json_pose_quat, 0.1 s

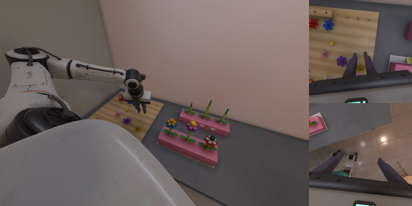R 366 -246 339, 0 0 -100, 0 -100 0, 128. L 360 478 102, 22 20 -95, 66 -75 0, 24. Base. Head 51 40. Camera 124 66 551, 48 60 -64, 78 -63 0
{"right": {"position": [0.366, -0.246, 0.339], "rotation": [0.000, -1.000, 0.001, 0.000], "gripper": 0.128}, "left": {"position": [0.360, 0.478, 0.102], "rotation": [0.055, -0.924, -0.351, -0.140], "gripper": 0.024}, "base": [0.000, 0.000, 0.000], "head": [0.891, 0.693]}

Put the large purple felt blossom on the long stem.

{"left": {"position": [0.322, 0.508, 0.088], "rotation": [0.058, -0.906, -0.399, -0.130]}}
